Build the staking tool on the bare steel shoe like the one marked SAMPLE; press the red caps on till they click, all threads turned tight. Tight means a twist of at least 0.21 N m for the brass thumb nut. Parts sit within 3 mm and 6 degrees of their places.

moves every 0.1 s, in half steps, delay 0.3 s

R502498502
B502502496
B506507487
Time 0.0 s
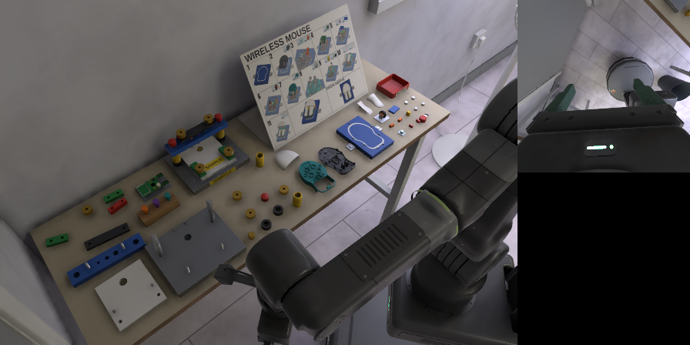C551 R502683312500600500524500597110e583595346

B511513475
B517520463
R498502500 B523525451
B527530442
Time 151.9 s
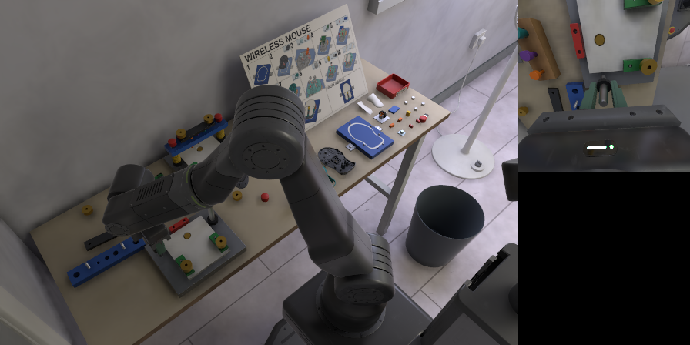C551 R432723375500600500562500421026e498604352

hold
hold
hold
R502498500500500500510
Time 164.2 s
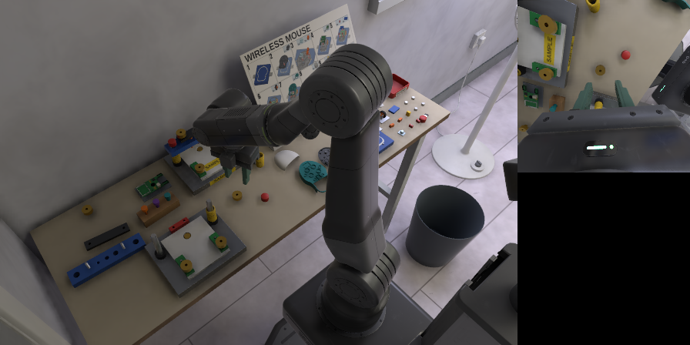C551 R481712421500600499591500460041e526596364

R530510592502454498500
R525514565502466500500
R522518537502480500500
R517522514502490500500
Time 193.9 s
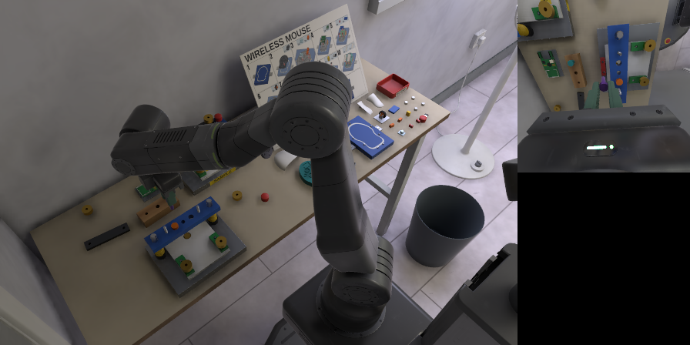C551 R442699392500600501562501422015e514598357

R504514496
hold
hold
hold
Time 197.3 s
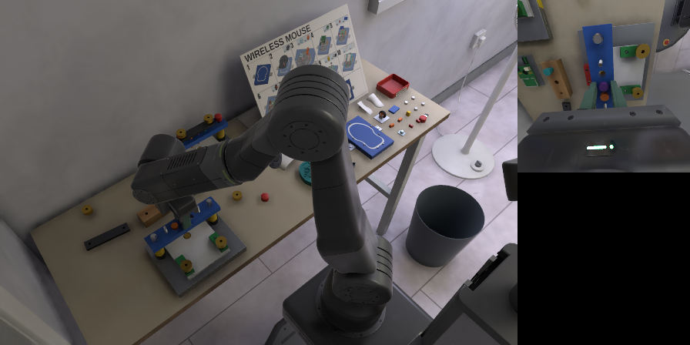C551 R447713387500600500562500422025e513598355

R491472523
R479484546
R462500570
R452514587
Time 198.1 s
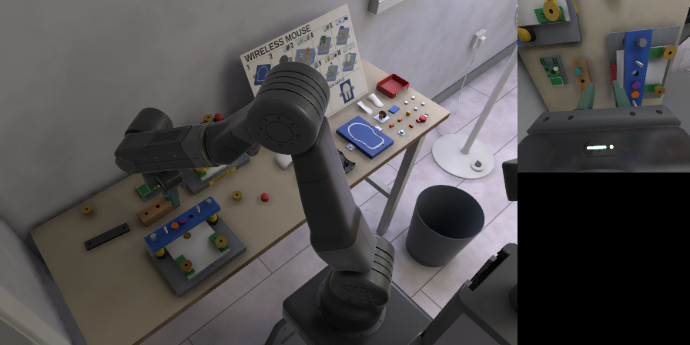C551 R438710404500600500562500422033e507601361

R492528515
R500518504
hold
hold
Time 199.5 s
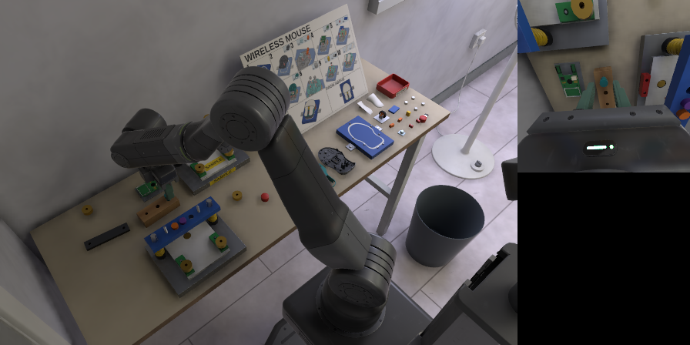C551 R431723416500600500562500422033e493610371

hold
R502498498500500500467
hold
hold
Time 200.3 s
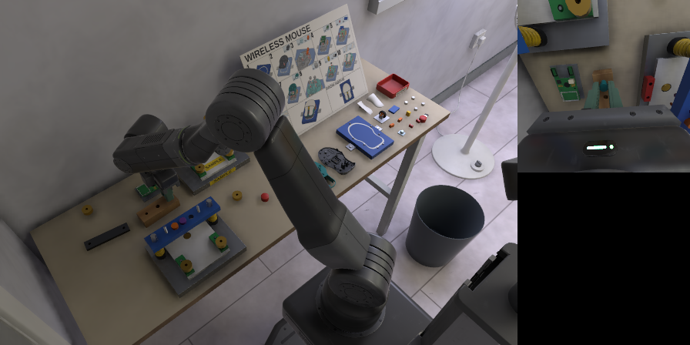C551 R431727416500600500562500422015e491612372

R502464498
R504444496
R509434491
R521430476
R535434459
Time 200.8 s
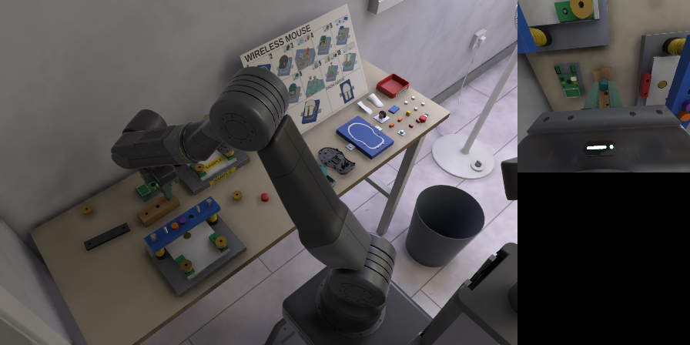C551 R431722415500600500562500422015e493610371

R551440441
R560448428
R560460426
R555472434
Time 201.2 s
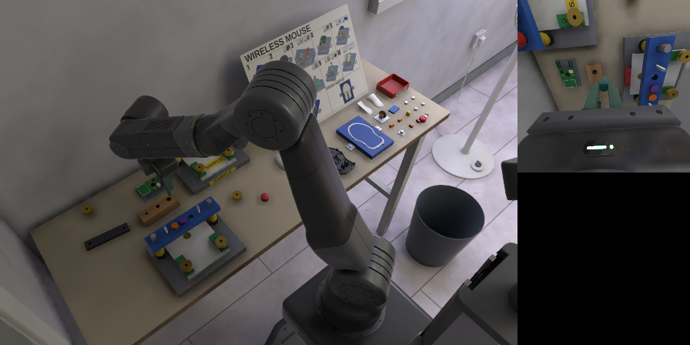C551 R435709411500600500562500422015e502604366

R544488448
R530504465
R516514482
R507518493
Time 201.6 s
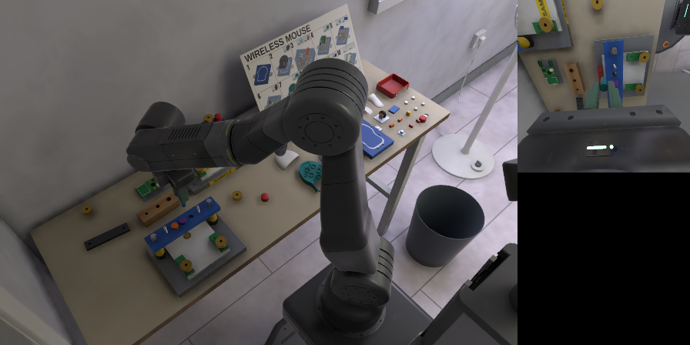C551 R449700394499600500562501422015e519597356

R502512498
hold
hold
hold
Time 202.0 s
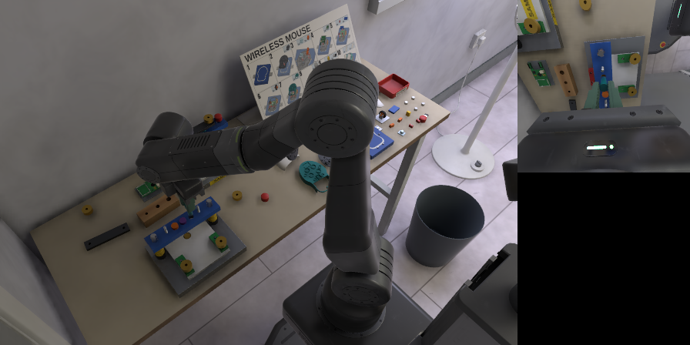C551 R452703390500600500562500422015e522596354

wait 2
R500502500
R500506498
R500508498
R502508500
R502508500
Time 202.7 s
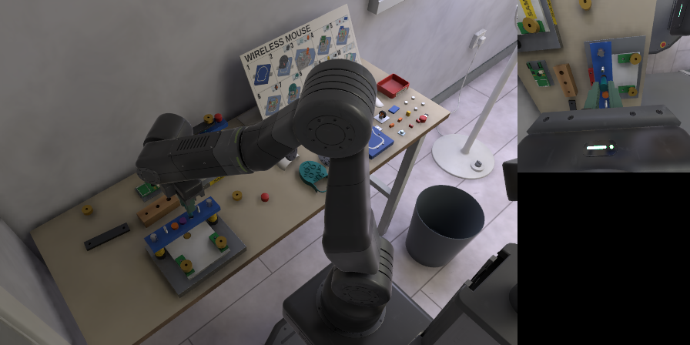C551 R451704390500600500562500422015e522596355

R502510500
R502518500
R502526500
R502528500
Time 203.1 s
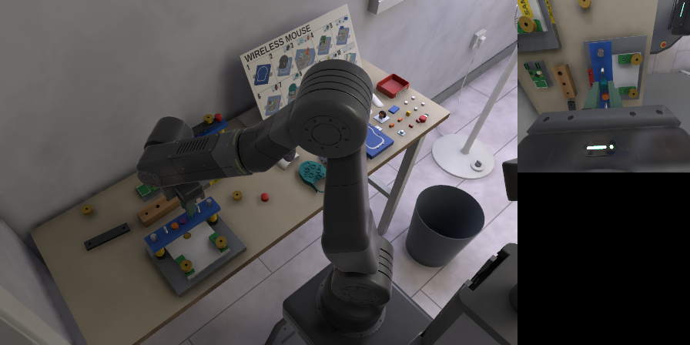C551 R451706390500600500562500422015e520596355

R502526500
R502518500
R500510500
hold
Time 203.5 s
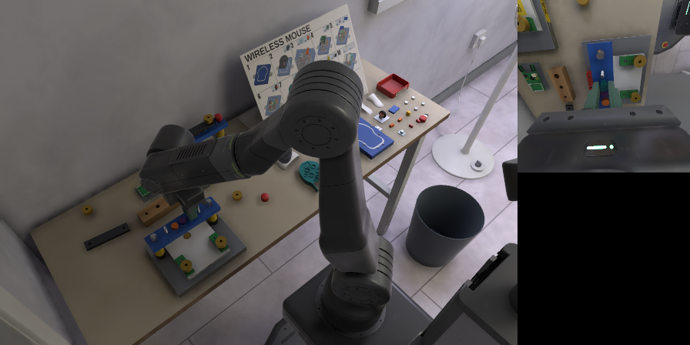C551 R452711390500600500562500422015e518597356

hold
hold
R502498500500500500510
hold
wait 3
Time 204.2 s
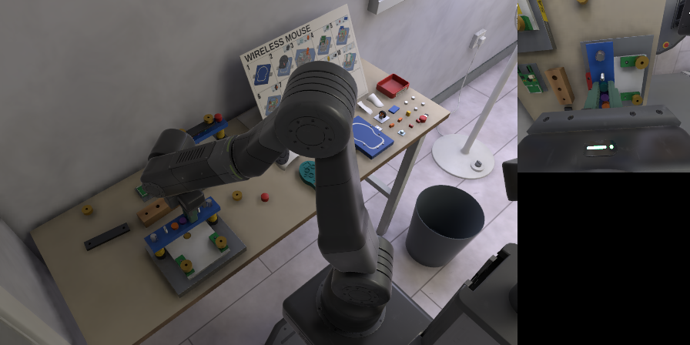C551 R451714390500600500562500422015e516598356

hold
R500490500
R500474500
R488462499500500500517
R468462499500502500500
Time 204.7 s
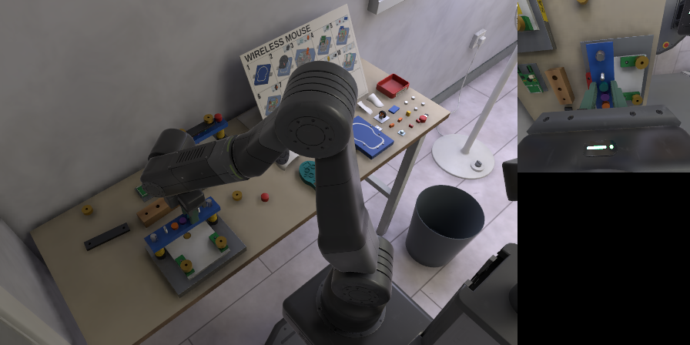C551 R451713390500600500562500422025e516597356

R444470500500504500500
R428482500500506500500
R419498501500506500500
R415514501500506500500
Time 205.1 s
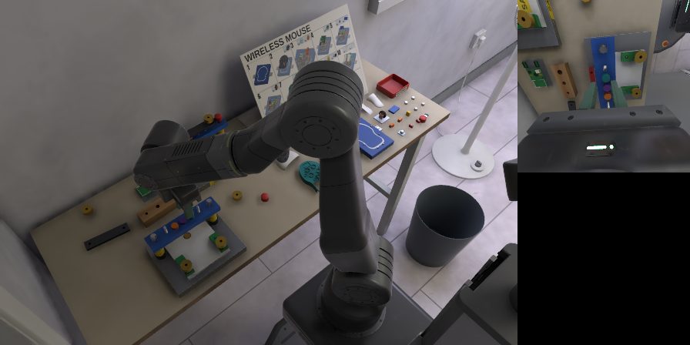C551 R449708390500600500562500421026e517597355

R405528502500506500500
R391536500500506502500
R383544501500508502500
R381548501500508502500
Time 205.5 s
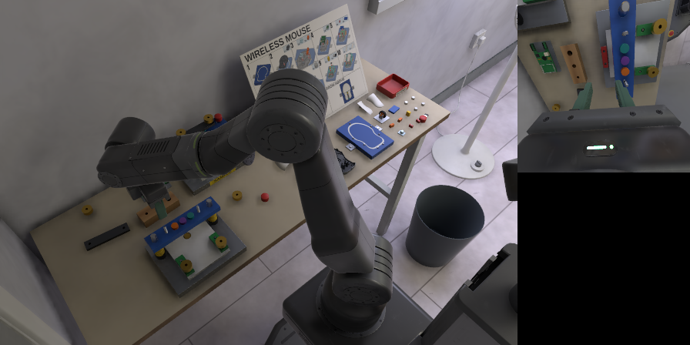C551 R433705390500600500559500419042e504602357

R395554501500506502500
R422560500500504502500
R454556501500504502500
R480544502
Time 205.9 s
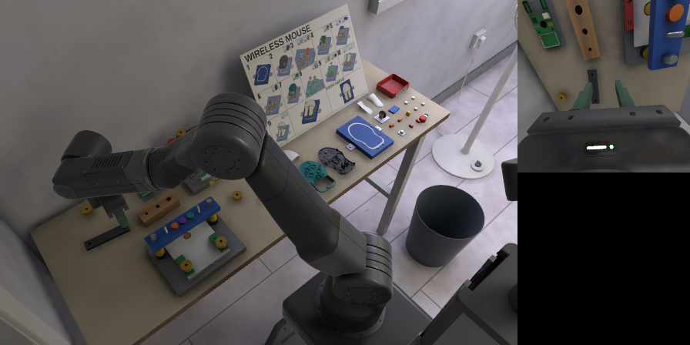C551 R405715391501600500553499416042e482615360

R496526502
hold
hold
hold
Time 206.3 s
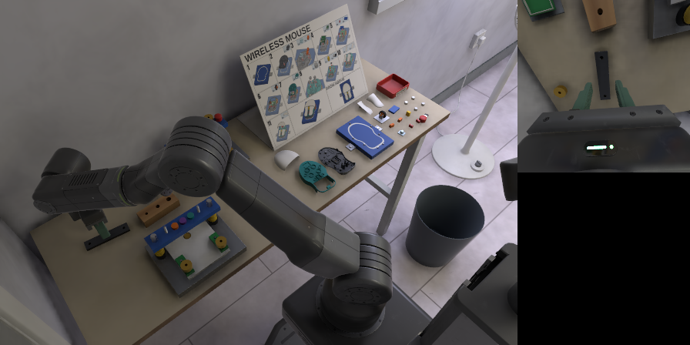C551 R393727391500600500551499414042e470626361

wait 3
R502498498
hold
R504496498
hold
hold
R502500500
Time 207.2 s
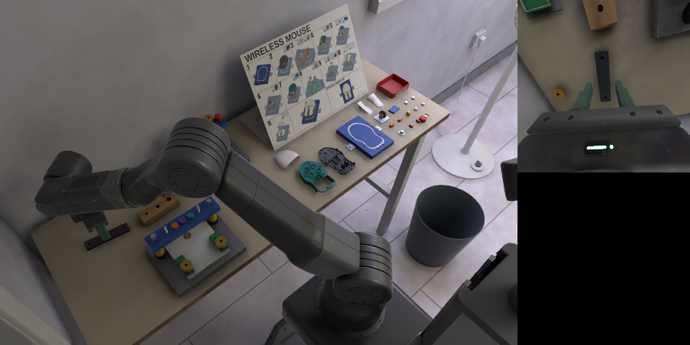C551 R393729391500600500551500414042e470627361

hold
R502506500
R504516498
R504526498500502500500
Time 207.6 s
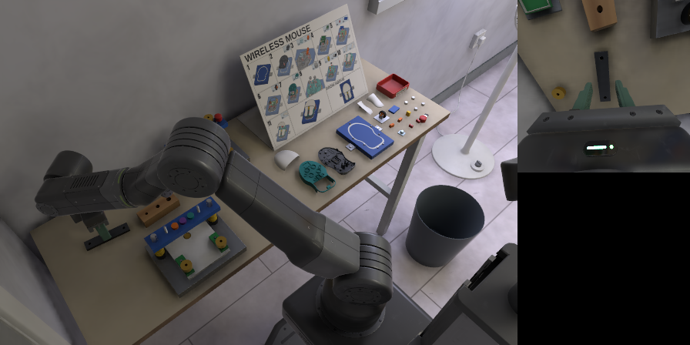C551 R393729391500600500551500414042e470626361

R504530498
R504526500
R502516500
R502506500
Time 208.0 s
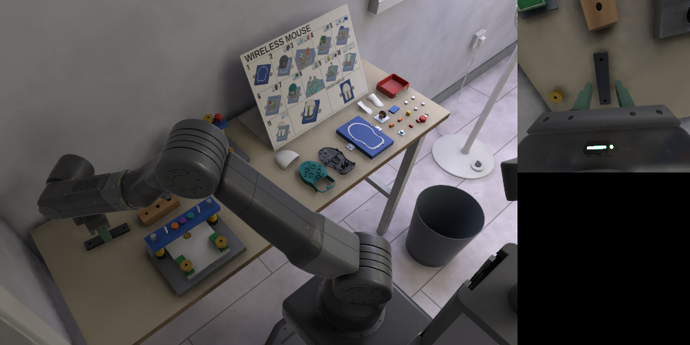C551 R393731391500600500551500414042e469628361

hold
hold
R502498500502500500460
R502498500502500500460
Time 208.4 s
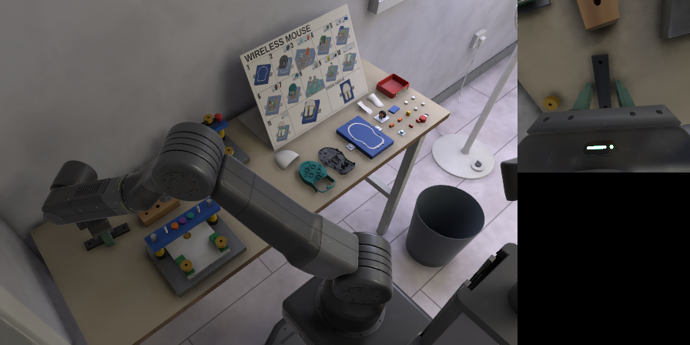C551 R394737391500600500550500414042e467629362

R502498498500500500460
hold
R502498500500500500468
hold
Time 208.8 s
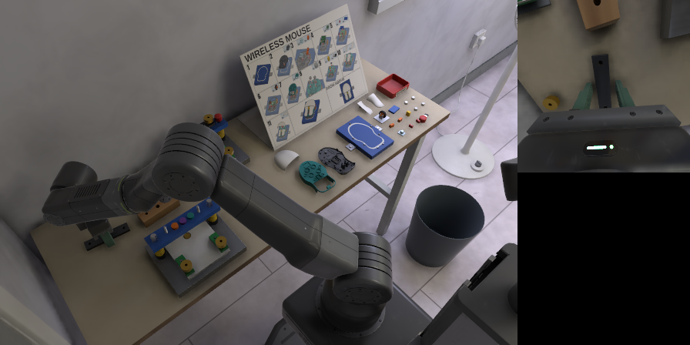C551 R394737391500600500550500414042e467629361

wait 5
R502480500
R504458498
R514432498
R528416497500498500500
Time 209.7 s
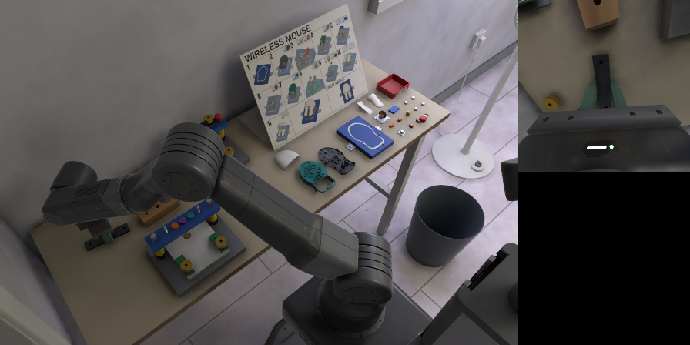C551 R394737391500600500551500414025e467629361

R553414498500496500500
R577426494500494500500
R597440492500492500500
R610450492500492500500
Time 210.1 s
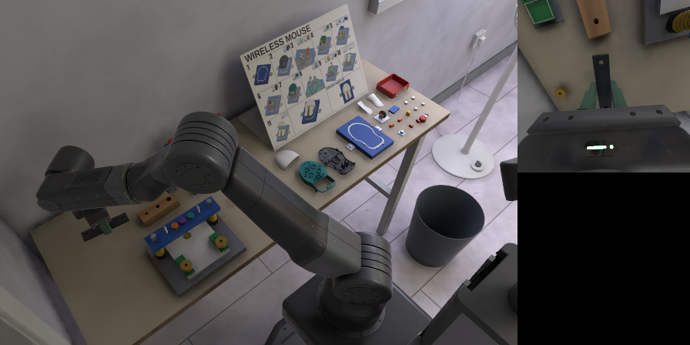C551 R396724390500600500551500414025e473623360

R615456492500492500500
R615458492500492500500
R610462492498492498500
R602468491498492498500
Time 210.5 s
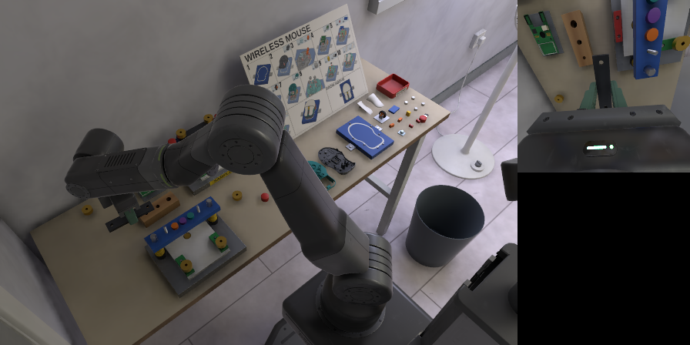C551 R419710389499600500556501417025e492608358

R581484493500494498500
R557500496500496500500
R530514499
R514518500
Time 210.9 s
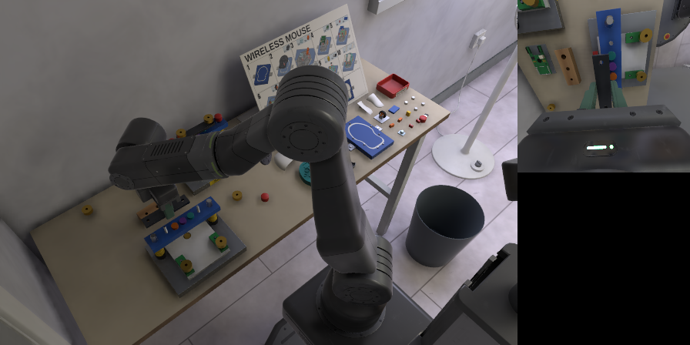C551 R441702387500600500561500421025e513598355

R504512498
R502504500
hold
R502498500
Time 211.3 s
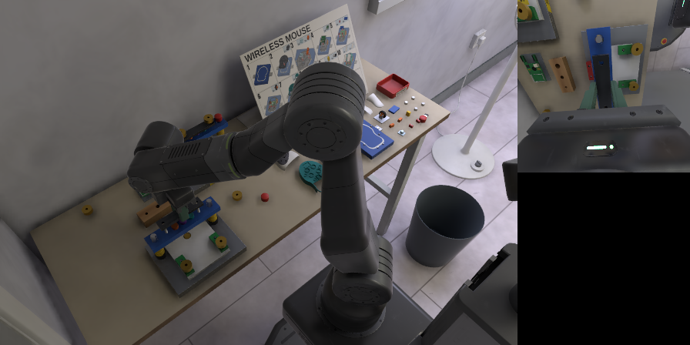C551 R447705387500600500562500421025e518597354

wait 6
R500498500
hold
hold
hold
R502500500500498500500
R502504502
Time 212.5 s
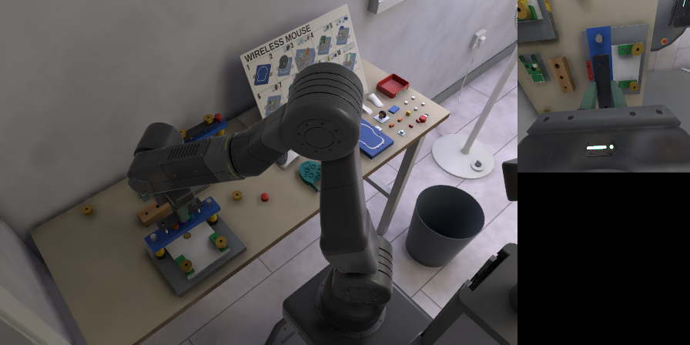C551 R447706387500600500562500421025e518597354

R502506502
R502506500
R500506500
R500508500
R502508500
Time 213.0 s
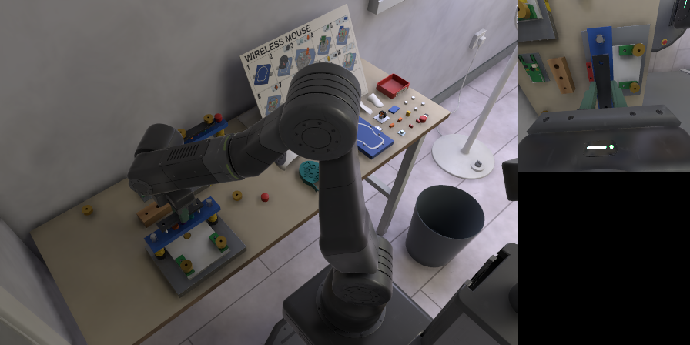C551 R447707387500600500562500422025e517597354

R502508500
R502508500
R502508500
R502506500
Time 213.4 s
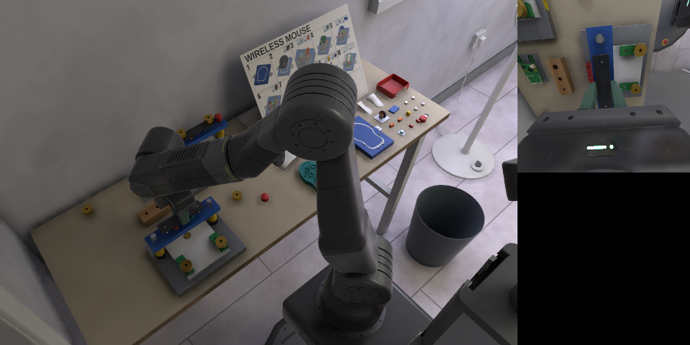C551 R447709387500600500562500422025e516597355

R502506500
R502504500
hold
hold
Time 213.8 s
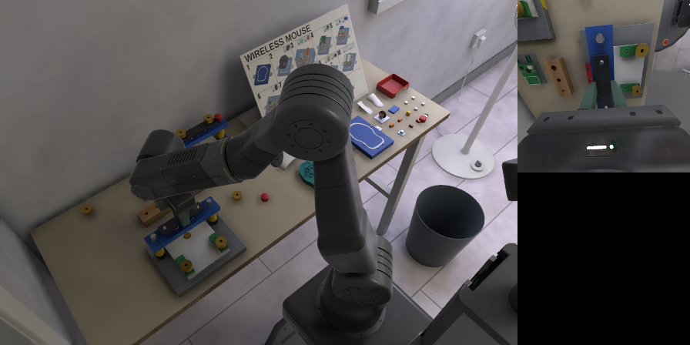C551 R447711387500600500562500422025e515598355

R502500498500500500510
R502500498500500500509
hold
hold
R502492502
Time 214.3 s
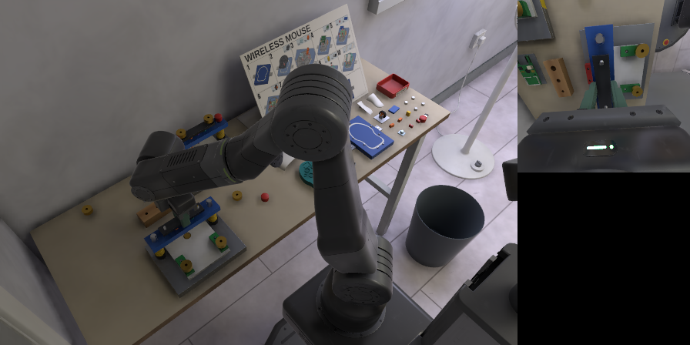C551 R447712387500600500562500422027e514598355

R504478502500498500500
R509470507500490500500
R518470518500480500500
R531476533500464500510
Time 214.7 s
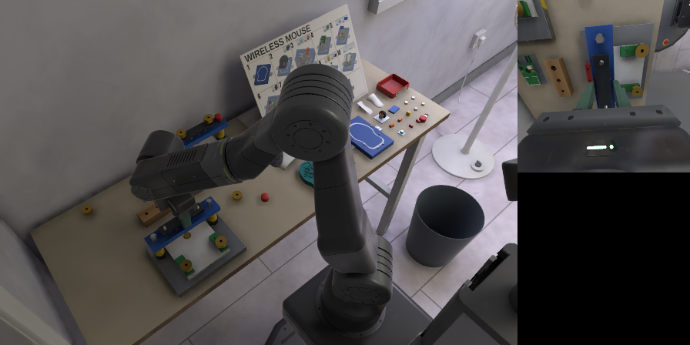C551 R447711387500600500562500422034e514598355

R545484547500448500500
R554494558500436500500
R560506563500428500500
R561518565500426500500
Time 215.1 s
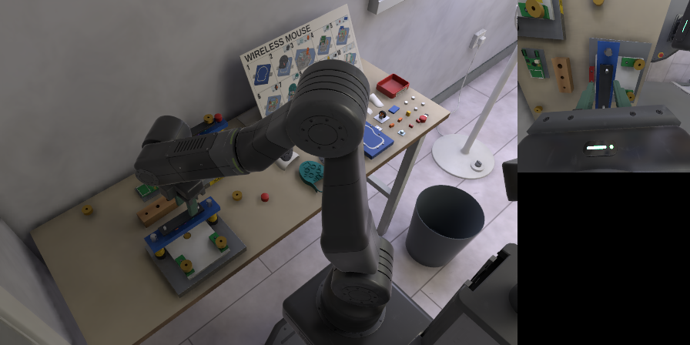C551 R452705392500600500578500437036e520596355

R561530565500426500500
R558542563502428500500
R554552558502434500500
R545554549502444498500
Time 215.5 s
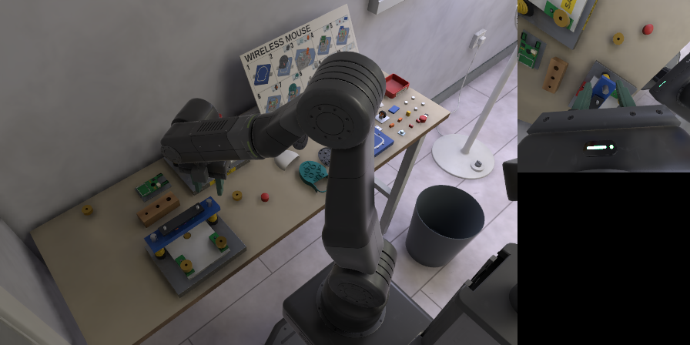C551 R465707406500600499599500485044e524596358

R536556538500456498500
R524550523500470500500
R513540509502486500500
R504522502502496500500
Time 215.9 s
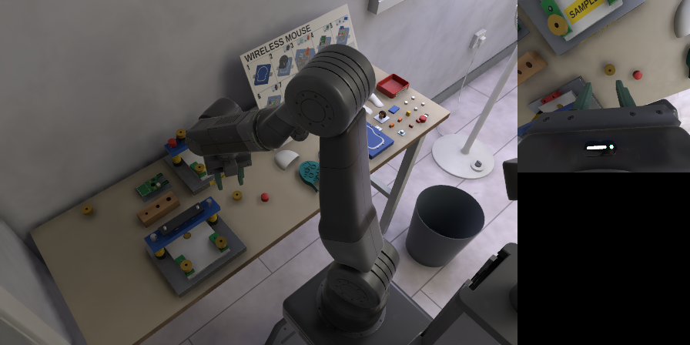C551 R475719418500600500595500531044e521597365

R500508500
hold
hold
hold
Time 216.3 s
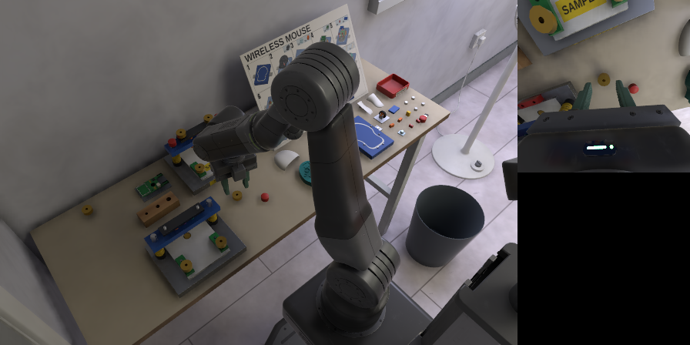C551 R477726420500600500592500540044e517599371

hold
R502508498
R502518498
R502530500
R502536500
R502528500
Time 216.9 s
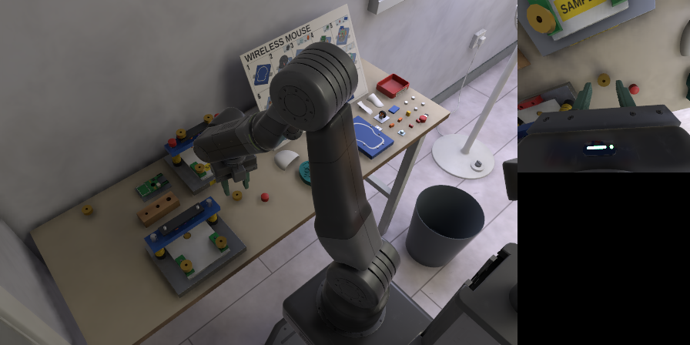C551 R478727420500600500592500540044e516600371

R500518498
hold
hold
R502498500
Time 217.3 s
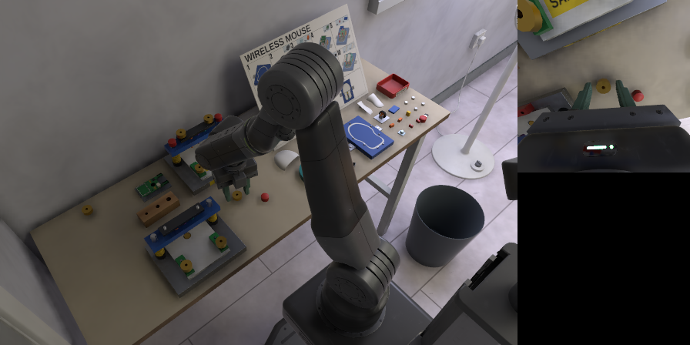C551 R478734420500600500592500540044e512602374

R502500500500500500460
R502500500500500500460
R502498500500500500460
R500498498
R500500498500500500460
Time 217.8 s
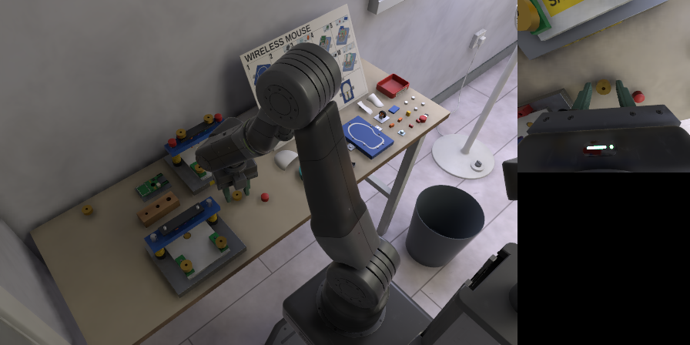C551 R478735420500600500592500540044e511602375

hold
hold
hold
hold
hold
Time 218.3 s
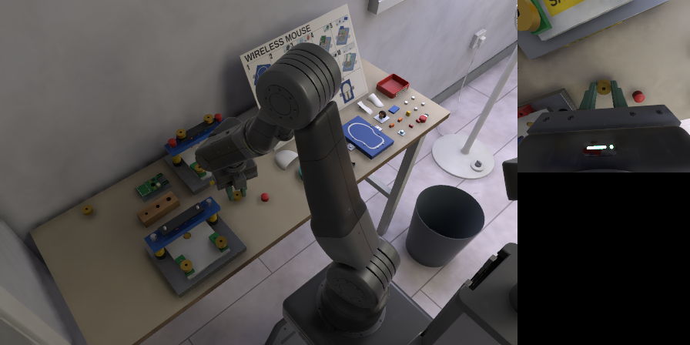C551 R478735420500600500592500540026e511602375

hold
R502482500
R500460498500498500500
R495430489500490500500
R486408480500478500500
R475408467500464500500
R465420456500452500500
